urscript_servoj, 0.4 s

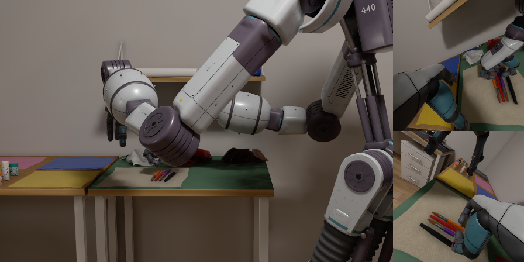R joints 42 15 -45 92 23 -66 11, 681 73 798, 1 0 -100, 82 57 1, 11, tips 24 35 133, 26 81 136, 9 54 93. L joints 37 34 -19 103 43 -74 -3, 707 245 913, 1 0 -100, -89 46 -1, 119, tips 21 13 152, 30 -130 154, 6 -130 154. Torso joints 540. Base. Camera -784 1398 1202, 69 -71 -14, -72 -70 -1
servoj([0.7298, 0.2532, -0.7800, 1.6129, 0.4035, -1.1520, 0.1964]) # right
rq_move(231) # right
set_thumb([0.024, 0.035, 0.133]) # right
set_index([0.026, 0.081, 0.136]) # right
set_middle([0.009, 0.054, 0.093]) # right
servoj([0.6390, 0.5899, -0.3251, 1.7892, 0.7525, -1.2979, -0.0574]) # left
rq_move(0) # left
set_thumb([0.021, 0.013, 0.152]) # left
set_index([0.030, -0.130, 0.154]) # left
set_middle([0.006, -0.130, 0.154]) # left
set_torso([0.540])
set_base([0.000, 0.000, 0.0000])

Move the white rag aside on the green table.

servoj([0.6895, 0.3192, -0.7544, 1.7488, 0.4127, -1.2154, 0.2228]) # right
servoj([0.6388, 0.5899, -0.3253, 1.7904, 0.7518, -1.2986, -0.0566]) # left
set_base([0.000, 0.000, 0.0001])
